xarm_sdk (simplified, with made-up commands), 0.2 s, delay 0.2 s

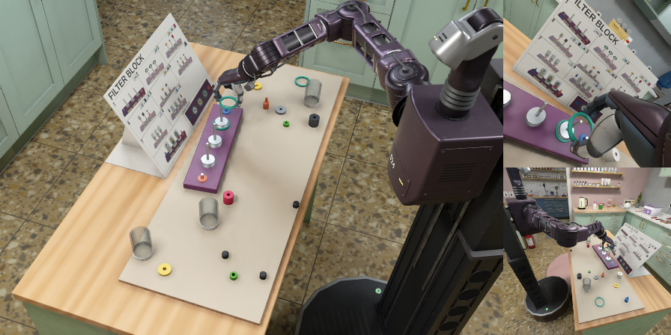R 437 -441 143, 0 0 -100, 85 -53 0, 49, tips 13 10 105, 20 71 106, 5 72 105, -8 34 53, -18 33 48. Base. Camera 562 749 1168, -11 -67 -74, -99 13 4
arm.set_servo_cartesian([437.1, -441.1, 143.1, 179.9, -0.1, 57.7])
arm.set_gripper_position(514)
arm.move_thumb(12.9, 10.4, 104.6)
arm.move_index(19.6, 71.3, 105.7)
arm.move_middle(5.1, 72.2, 105.2)
arm.move_ring(-8.2, 34.3, 53.1)
arm.move_little(-17.8, 33.1, 48.0)
base.move(0.0, 0.0, 0.0)

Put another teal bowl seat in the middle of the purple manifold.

arm.set_servo_cartesian([479.4, -385.8, 138.4, 179.8, 0.0, 62.3])
arm.set_gripper_position(488)
arm.move_thumb(12.9, 12.0, 104.6)
arm.move_index(19.5, 69.7, 105.7)
arm.move_middle(5.2, 72.7, 105.1)
arm.move_ring(-8.3, 34.5, 53.1)
arm.move_little(-17.6, 33.0, 47.9)
base.move(0.1, -0.1, 0.0)
